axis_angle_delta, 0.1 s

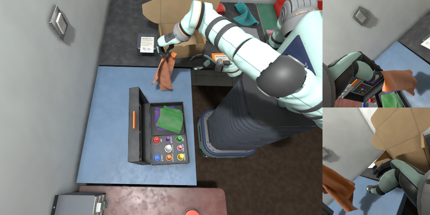R 416 -171 129, 93 33 -17, 34 -94 0, 35, tips 13 16 104, 18 63 105, 4 63 105. L 572 -81 318, 0 0 -100, -100 -8 0, 0, tips 12 -34 104, 19 -41 105, 4 -34 103. Base. Camera 601 379 870, -2 -39 -92, -100 1 2

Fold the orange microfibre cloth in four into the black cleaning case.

right position: 0.0 0.0 0.0; gripper: 3.4; thumb: 0.0 0.0 0.0
left position: 0.0 0.0 0.0; gripper: 0.0; thumb: 0.3 -2.2 -1.1; index: -0.3 1.6 -0.8; middle: 0.0 0.4 -0.2
base: 0.0 0.0 0.0
